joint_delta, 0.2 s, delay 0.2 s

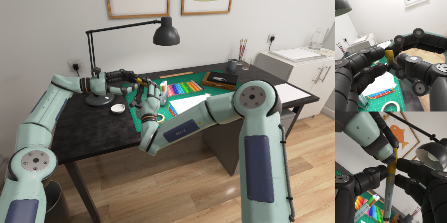R joints 15 41 36 118 40 -106 30, 765 -174 283, 94 -15 31, -33 -66 68, 8, tips 0 -16 176, 15 15 178, -15 14 178. L joints -5 73 38 19 0 96 -35, 772 -131 303, -8 -99 -6, -97 9 -24, 18, tips 0 21 176, 15 -19 178, -15 -19 178. Torso joints 284. Camera 53 -29 647, 77 -27 -57, -33 -94 0

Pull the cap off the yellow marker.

R500500500500500500500492t500520490i500483493m500484493 L487506501499505483508492t500494501i500500499m500505500
